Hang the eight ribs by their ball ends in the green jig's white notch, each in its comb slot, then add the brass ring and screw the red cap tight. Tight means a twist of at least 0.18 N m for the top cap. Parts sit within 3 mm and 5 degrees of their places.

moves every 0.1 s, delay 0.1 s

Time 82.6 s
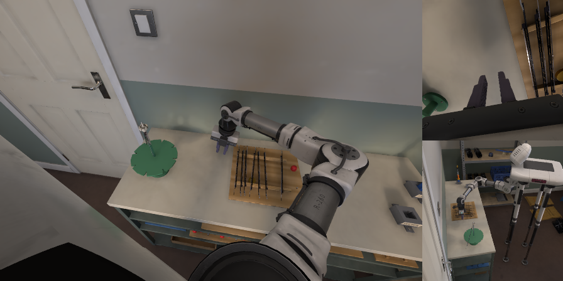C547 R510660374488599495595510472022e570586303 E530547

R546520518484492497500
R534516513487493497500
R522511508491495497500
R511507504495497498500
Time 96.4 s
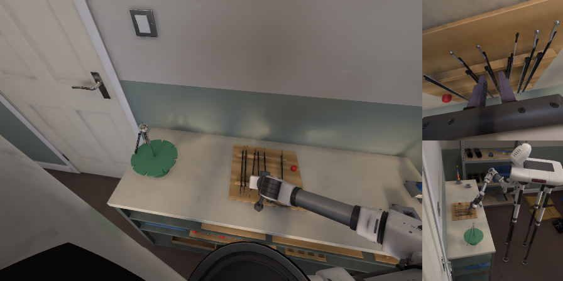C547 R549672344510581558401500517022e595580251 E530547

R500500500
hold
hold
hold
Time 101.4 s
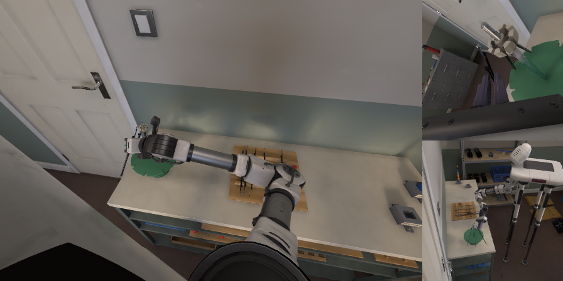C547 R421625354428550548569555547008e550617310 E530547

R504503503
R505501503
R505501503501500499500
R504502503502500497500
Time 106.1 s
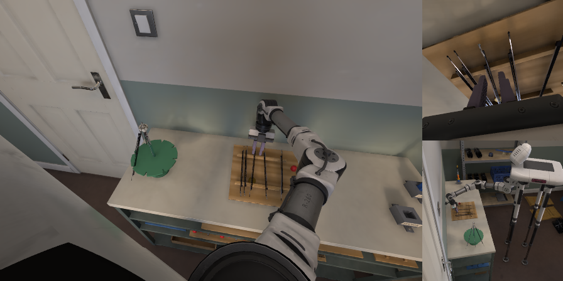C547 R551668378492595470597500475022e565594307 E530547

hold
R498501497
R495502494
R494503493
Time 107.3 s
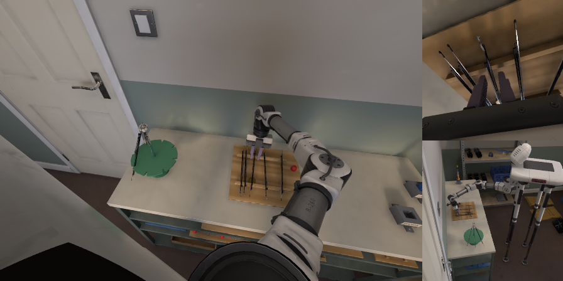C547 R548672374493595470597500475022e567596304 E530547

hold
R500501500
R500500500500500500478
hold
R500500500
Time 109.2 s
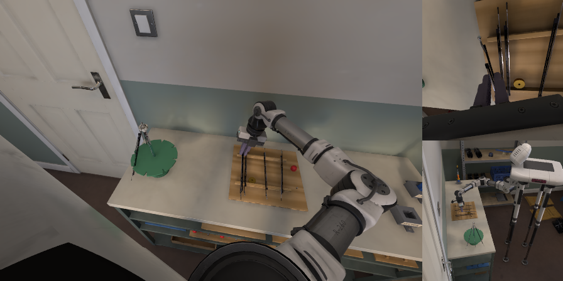C547 R528653367476597495597524496008e581595288 E530547

R442473482517487516500
R441474483516487516500
R441475483515487517500e497527490
R441476483515487517500e493531493
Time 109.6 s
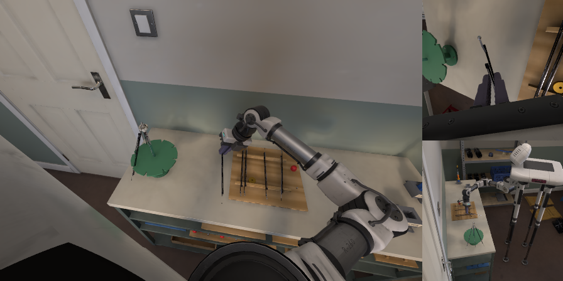C547 R504642359454588511588543522008e584602279 E530547

R440476484515487517500
R439478484514487517500
R438479485514486517500
R438480487513486518500
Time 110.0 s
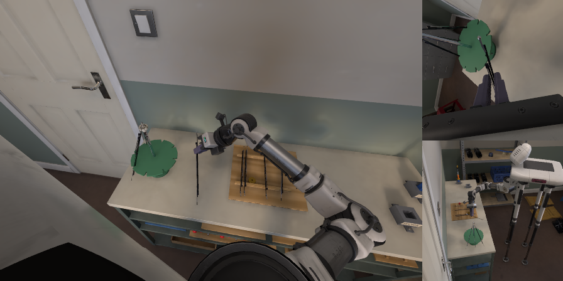C547 R479632352432571518569554548008e580614279 E530547

R438482488512486518500
R437484490512486518500
R439487493512486518500
R446491498510487516500
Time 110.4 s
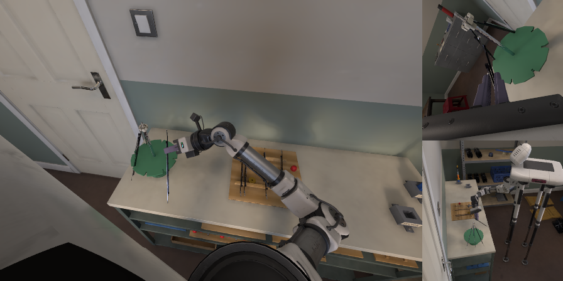C547 R452624347413548512542558570008e569627285 E530547

R455494502507489513500e465522517
R469497504504493508500e473515513
R482499504503496505500e484508507
R492500502
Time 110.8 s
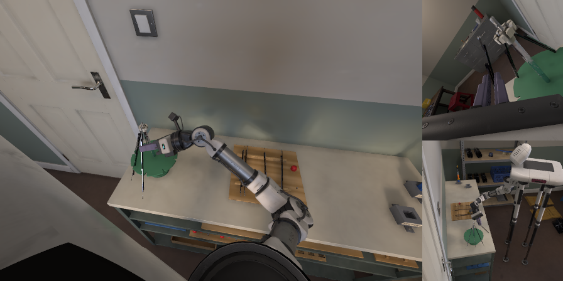C547 R433621347404530502519555581008e555635292 E530547

hold
hold
hold
R501505502
R502509503500500501500
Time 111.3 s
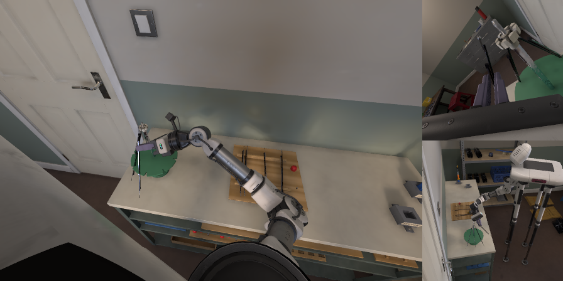C547 R431621347404528501516554582008e553636293 E530547

R502509503
R501507503
R501504504
R501502505
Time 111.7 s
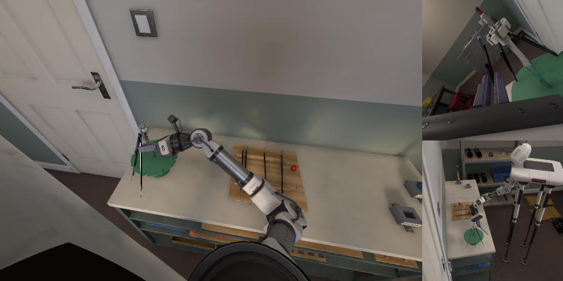C547 R431625349404527501516554582008e553638291 E530547

R501501506
R501501506501500500500
R501503507502500499500
R502505507504501499500
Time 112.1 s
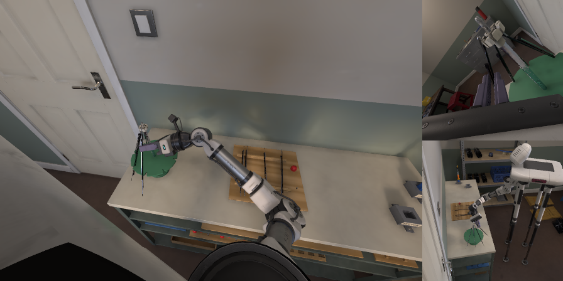C547 R431625350404527501515553583008e552638292 E530547

R502507507505501499500
R502508507505501498500
R502507507503501498500
R502506506501501499500
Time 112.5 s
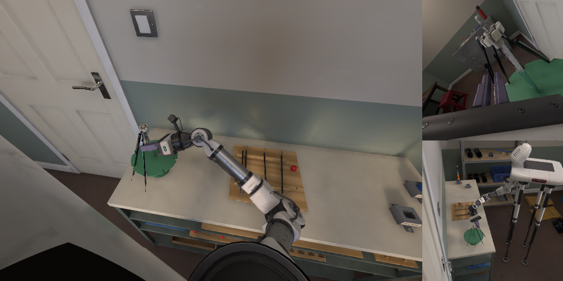C547 R432627352404528503515545588009e552638292 E530547

hold
hold
R501500501495502500500
R501497497491502500500
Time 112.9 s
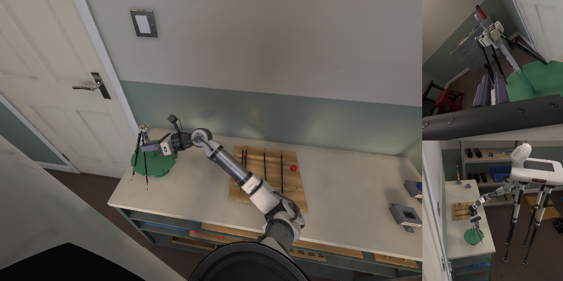C547 R432627353404528503515542589009e552639292 E530547

R500494494489501501500
R500492493490501502500
R499492493494500501500
R499493493
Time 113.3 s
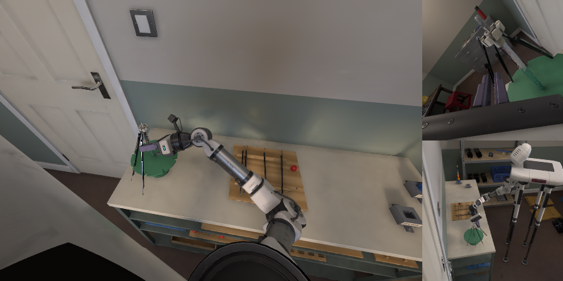C547 R431625350404527501516553583008e552638292 E530547

R499493495
R500494497
R500494498
R500494498
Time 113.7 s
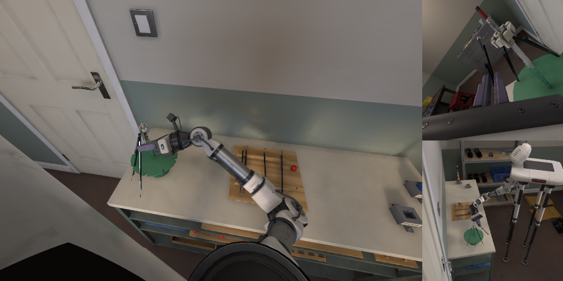C547 R431622348404527500515554582008e553637292 E530547

hold
hold
hold
R499505502499500501500
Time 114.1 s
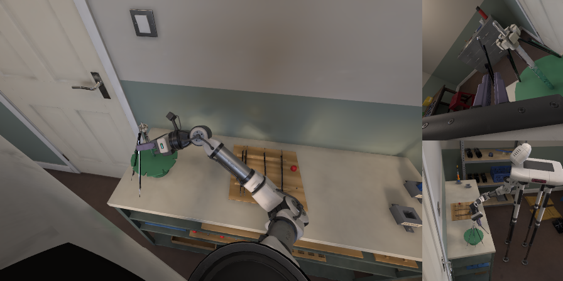C547 R431621347404527500515554582008e554636293 E530547

R498510503
R498511503
R500508503
R501504504
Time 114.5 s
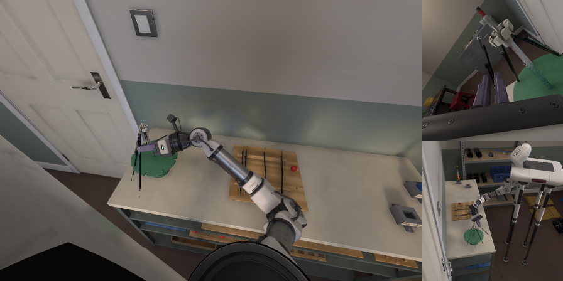C547 R431624348403526500515555582008e552638292 E530547

R501502505
R501501505
R501501506501499500500
R501502506503500499500
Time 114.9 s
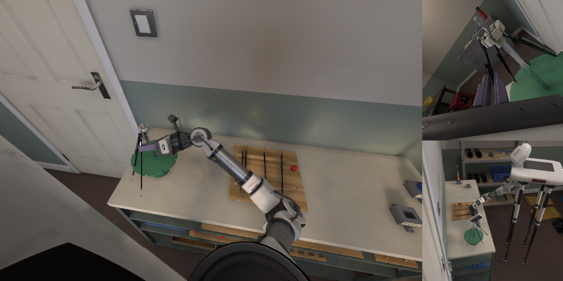C547 R431625350403526500515555582008e552638292 E530547

R501504505505500499500
R501505503506500499500
R501506503506500499500
R500505503506500499500
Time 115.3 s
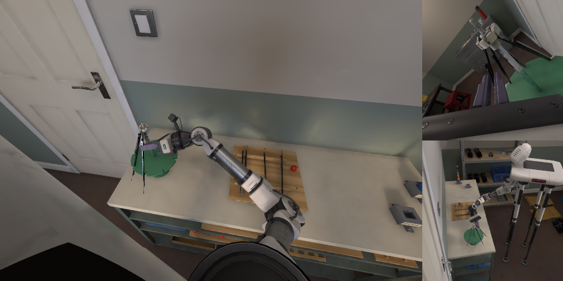C547 R431626352404527501515550585008e552638293 E530547

R500504503504500499500
R500502502502500500500
R500500501501500500500
hold
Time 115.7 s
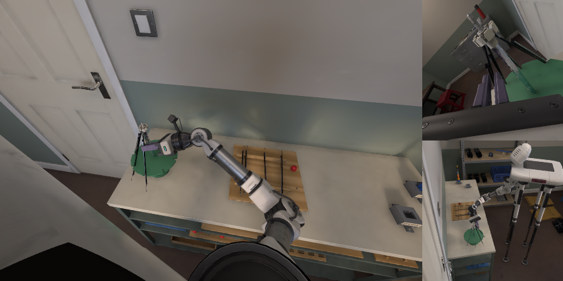C547 R431628353404528503515544588008e551638292 E530547

hold
R500500500500500500510
R500500500500500500506
hold
hold
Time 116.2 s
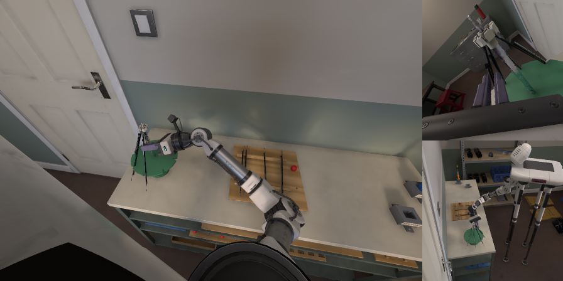C547 R431628353404528503516544589008e551638292 E530547

hold
hold
R502500500
R508498499
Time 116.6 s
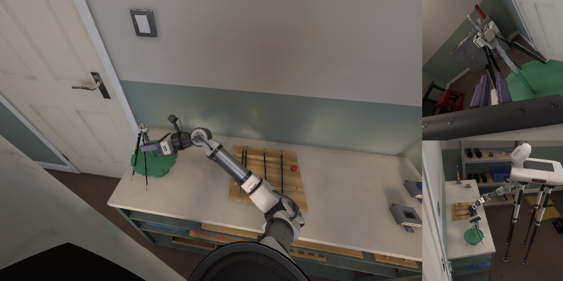C547 R431628353404528503516544589014e551638292 E530547

R518496500500501499500
R535499504498507495500e521496485
R550504507497513489500e531489479
R559509510495517485500
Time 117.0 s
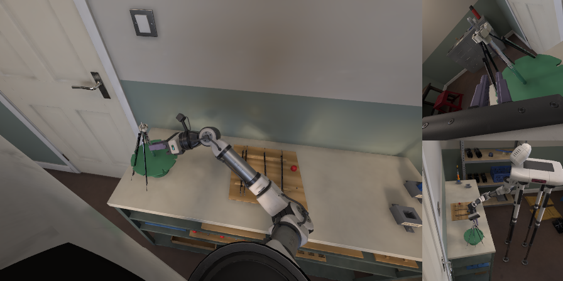C547 R442627354406533509524544586014e556637289 E530547

R563513512494518484500
R565516512492518484500
R566517512491518484508
R565518511490517484500
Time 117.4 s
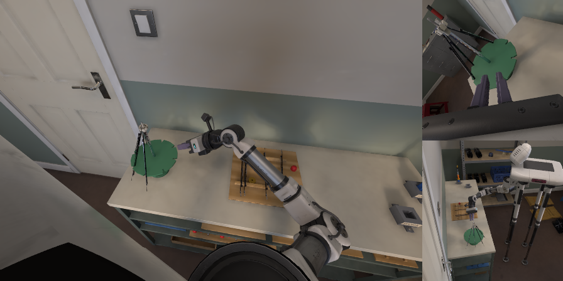C547 R469633359421555528555543571014e571629279 E530547

R565518510488517484500
R565518510487516484500
R565519510486516485500
R565520509485515486500
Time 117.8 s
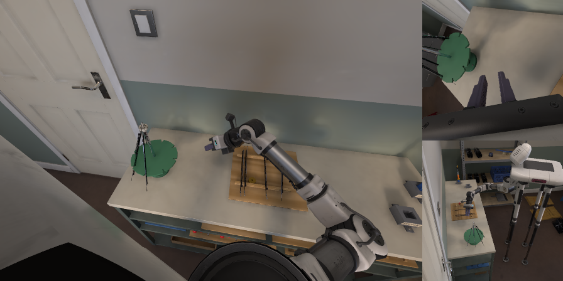C547 R497641364444576533579537548022e581617273 E530547

R565520508484515486500e508476503
R565520507482515487500e506477506
R564520506481514487500e503477511
R563520505481514488500
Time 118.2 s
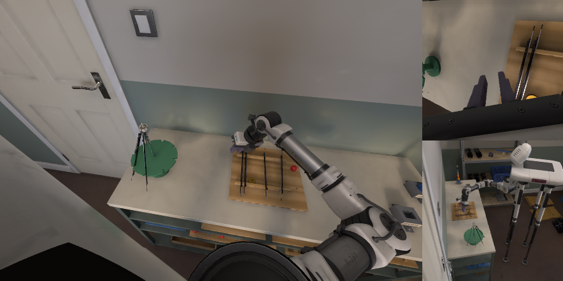C547 R525650367467592521594529520022e585607273 E530547

R562520505480514489500
R563520505480513490500
R562520505479512491500
R561520504480512491500
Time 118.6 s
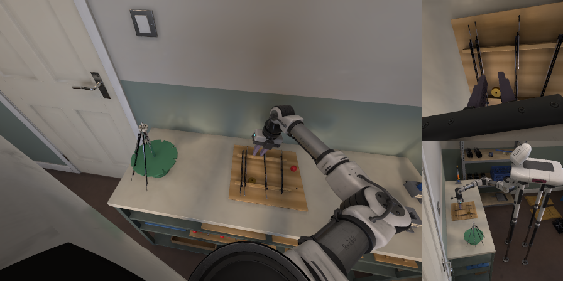C547 R552658369483599498598517494022e584599281 E530547

R559520504481511492500
R553518504484509494500
R543515504488507496500
R530511503493504497500
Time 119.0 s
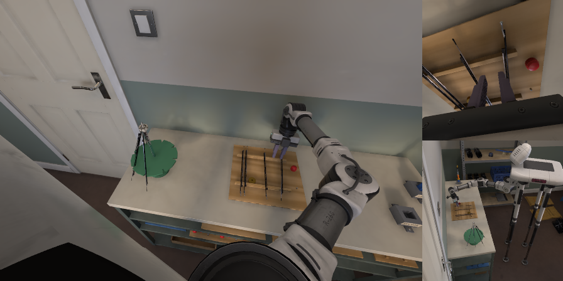C547 R575666371490596474597504476022e576595295 E530547

R518507502497502498500
R508503501
hold
hold
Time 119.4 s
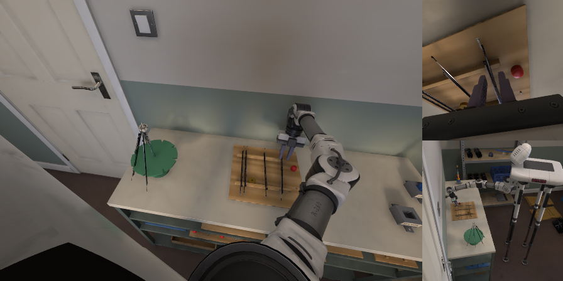C547 R582668372491595470596501473022e570596302 E530547

hold
hold
R497505496500499500500
R495508493
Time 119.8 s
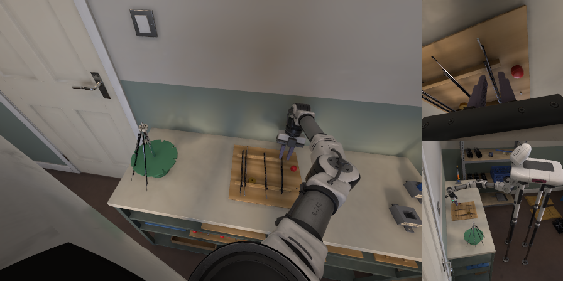C547 R582668372491595470596500473022e570596302 E530547

R496509493
R498507496
R499507498
R500506499
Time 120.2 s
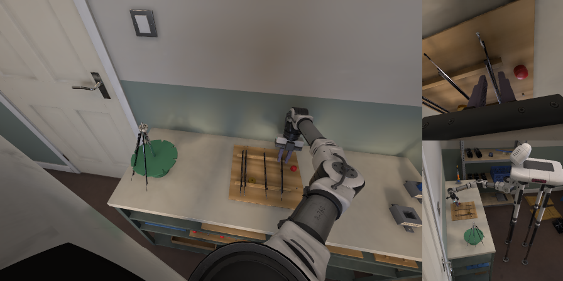C547 R580672369492595470597500474022e572598299 E530547

R500504499
R500502499
hold
R500501500
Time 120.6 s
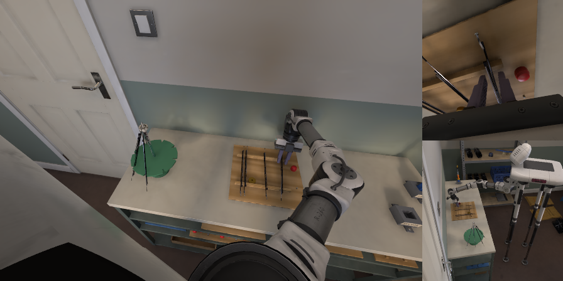C547 R580673369491595470597500474022e572598299 E530547

R500500500500500499478
R500500500
R500500500500500500500
hold
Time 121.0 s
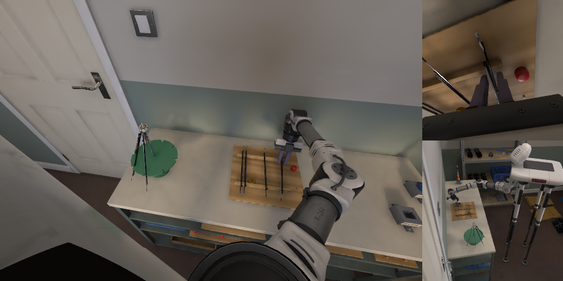C547 R581673369492595470597500474010e572598299 E530547

hold
hold
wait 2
R500492500
R499484500500499501500
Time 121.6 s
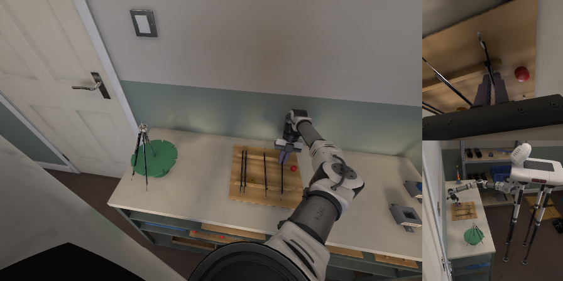C547 R580673369492595470597500474008e572598299 E530547

R491478499504494505500
R480477496508488511500
R469477493510485515500
R460478491510483516500e517507472
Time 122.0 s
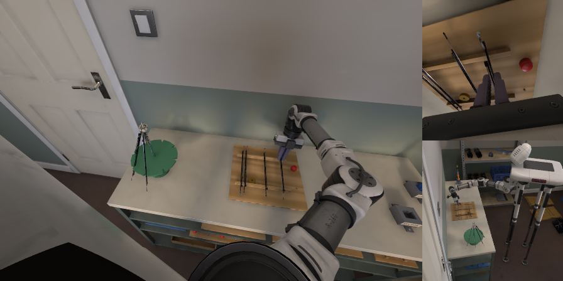C547 R575664368486596476598511486008e577595293 E530547

R452479490510482517500
R448479490510482518500
R446479490510483518500
R445479490509483518500
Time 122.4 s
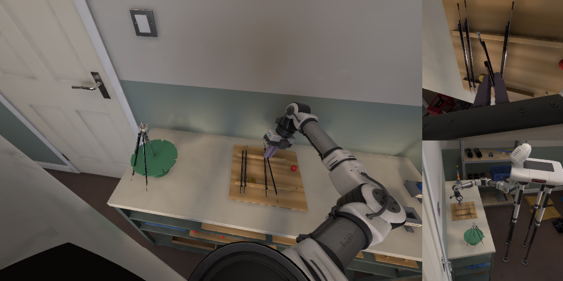C547 R555654363468593485593535515008e583598283 E530547

R443479490509482518500
R442480490508482518500
R441480490508482519500
R440480491507482519500
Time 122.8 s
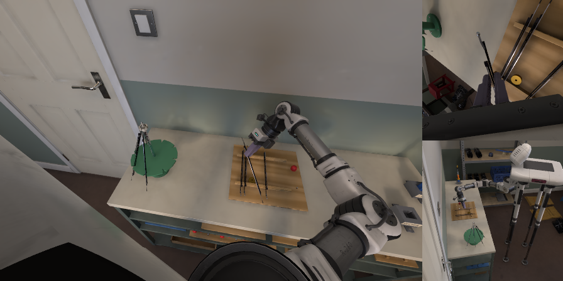C547 R531646359449584485574552542008e583604280 E530547

R440480492507482518500
R439481492506481518500
R439481492505481519500
R439482492505482519500
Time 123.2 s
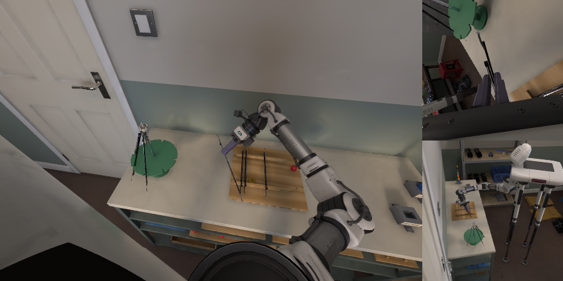C547 R505637355433570476543563564008e578612284 E530547

R439482493505482518500
R439482494504481518500
R439483495503481518500
R439484496503481518500
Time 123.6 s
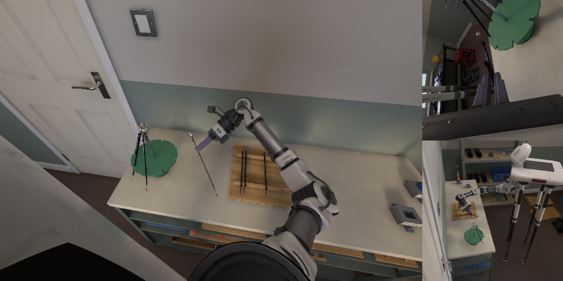C547 R479629352425553460506565576008e567618295 E530547

R440484497502481518500
R442484498502482518500
R449487498501484515500
R458490498501486512500
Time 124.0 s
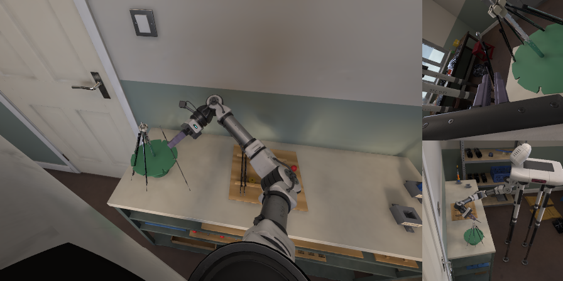C547 R454623351427535441468559574008e548620310 E530547

R471493499501490509500
R482495499500494506500
R492497500
hold
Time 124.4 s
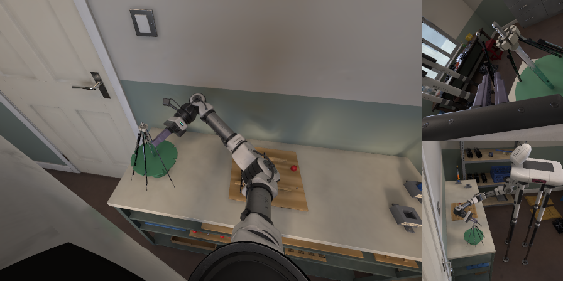C547 R443620350432527431452554569008e535619317 E530547

hold
R501505500
R500509499
R499511499
R499510499
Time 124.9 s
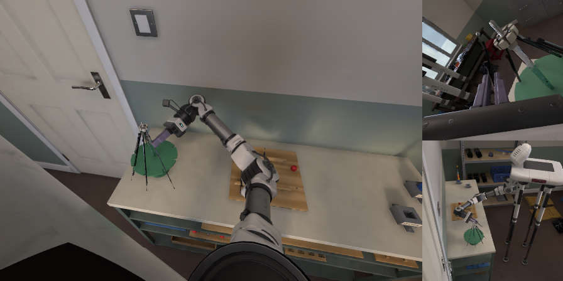C547 R443621350432527432452555569008e534620317 E530547

R499509500500501501500
R499507501
R498504503500500500500
R497501505
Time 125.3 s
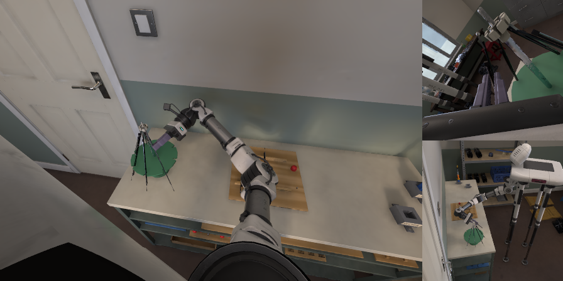C547 R442625350431526432452554569008e534622316 E530547

R496500505
R497501505501500501500
R497503504503500502500
R497504504504500503500
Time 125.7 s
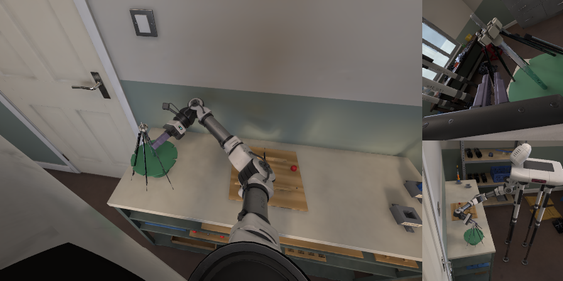C547 R441626352432526432452554569008e532620317 E530547

R498505504505500503500
R498506503506500504500
R498505503505500503500
R498503502503500502500
